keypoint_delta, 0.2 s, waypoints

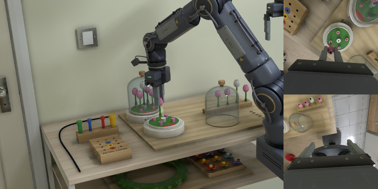R 501 331 1654, 0 100 0, 97 0 25, 110. L 28 528 1570, 1 100 -1, 52 0 85, 21. Base. Camera 673, -2 30 95, 100 7 0

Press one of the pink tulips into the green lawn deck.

L501501500496501495501501503 B500500500
